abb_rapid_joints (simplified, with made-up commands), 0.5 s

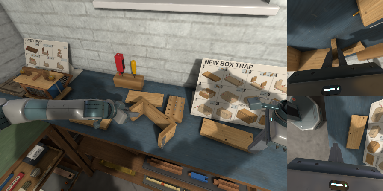R joints 109 58 -107 116 98 -85 -22, 530 -328 163, 0 0 -100, 98 -22 0, 0. L joints 68 49 -86 120 -144 55 53, 652 144 46, 61 -35 -71, 51 86 1, 19. Torso joints 712. Base. Camera 226 -61 636, 67 24 -70, 30 -95 -4
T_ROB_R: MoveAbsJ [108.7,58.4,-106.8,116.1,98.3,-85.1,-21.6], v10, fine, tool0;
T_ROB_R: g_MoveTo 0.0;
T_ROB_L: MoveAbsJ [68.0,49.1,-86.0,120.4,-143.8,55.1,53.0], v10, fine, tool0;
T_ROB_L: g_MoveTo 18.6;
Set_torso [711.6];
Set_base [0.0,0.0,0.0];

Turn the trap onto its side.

T_ROB_R: MoveAbsJ [108.8,58.4,-106.8,116.1,98.3,-85.1,-21.7], v10, fine, tool0;
T_ROB_L: MoveAbsJ [67.4,49.4,-85.8,120.1,-143.9,54.2,52.9], v10, fine, tool0;
T_ROB_L: g_MoveTo 0.0;
Set_base [0.1,0.1,0.0];
